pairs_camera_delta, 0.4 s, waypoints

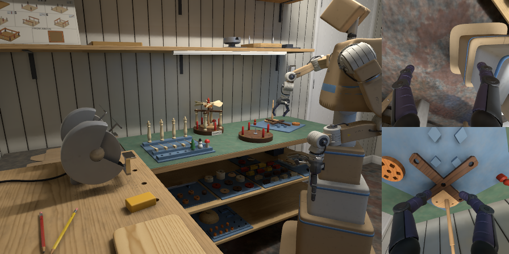R 686 -97 1977, -9 84 53, -100 -8 -5, 56, tips 0 -36 146, 0 36 147. L 546 283 1143, 2 97 24, 39 -23 89, 126, tips 0 75 146, 0 -74 147. Base. Camera 1263, -1 -97 -24

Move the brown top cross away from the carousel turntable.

R: position x=+2 y=+1 z=+7 rotation rx=+0.4 ry=+0.5 rz=+0.1 index index_x=+0 index_y=+0 index_z=+0 | L: position x=+0 y=+0 z=+0 | base forward=+0 left=+0 turn_left=+0.0
